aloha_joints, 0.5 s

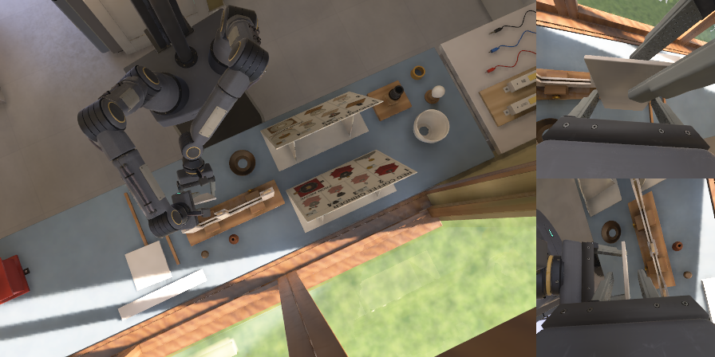R joints 0 31 -10 75 4 83 -76, 498 -250 308, -15 35 -93, 90 -34 -27, 44. L joints -36 57 22 87 102 -36 -86, 472 -245 250, 51 -38 -77, -27 -92 28, 94. Torso joints 588. Base. Camera 704 -101 1520, -12 7 -99, 56 83 0
[-0.636, 0.989, 0.392, 1.515, 1.776, -0.635, -1.502, 0.85, 0.007, 0.537, -0.176, 1.305, 0.072, 1.455, -1.320, 0.40, 0.588, 0.000, 0.000, 0.000]

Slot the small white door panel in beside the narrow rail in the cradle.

[-0.636, 0.989, 0.393, 1.515, 1.775, -0.635, -1.500, 0.77, 0.007, 0.538, -0.175, 1.311, 0.073, 1.447, -1.319, 0.03, 0.588, 0.000, 0.000, 0.000]
